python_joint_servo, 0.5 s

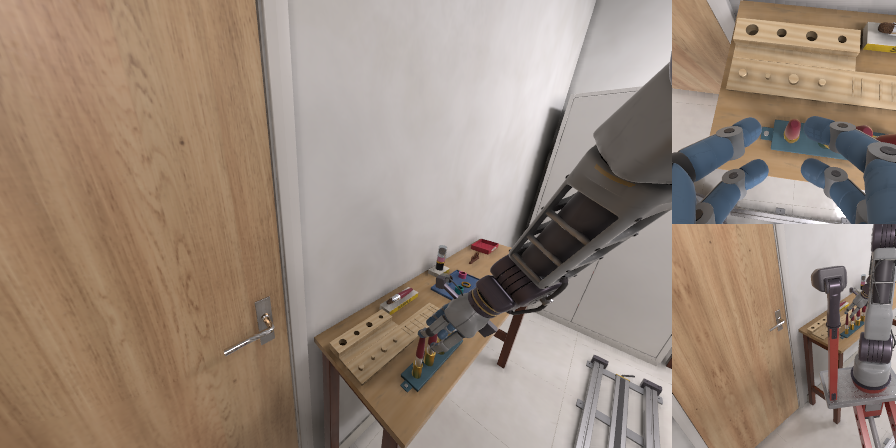R joints 20 15 131 55 35 -24, 705 -41 178, 34 37 -86, 74 -68 0, 31, tips 19 -24 146, 18 23 147, -18 21 146, -18 -21 147. Torso joints 463. Base. Camera 279 191 617, 94 1 -34, 1 -100 0
arm.servo_j([0.354, 0.257, 2.294, 0.962, 0.607, -0.426])
arm.gripper.move(0.031)
arm.move_thumb(0.019, -0.024, 0.146)
arm.move_index(0.018, 0.023, 0.147)
arm.move_middle(-0.018, 0.021, 0.146)
arm.move_ring(-0.018, -0.021, 0.147)
torso.move(0.463)
base.move(0.000, 0.000, 0.000)

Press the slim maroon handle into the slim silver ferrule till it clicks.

arm.servo_j([0.398, 0.068, 2.396, 0.854, 0.683, -0.335])
arm.gripper.move(0.036)
arm.move_thumb(0.019, -0.026, 0.146)
arm.move_index(0.018, 0.026, 0.147)
arm.move_middle(-0.018, 0.026, 0.146)
arm.move_ring(-0.018, -0.025, 0.146)
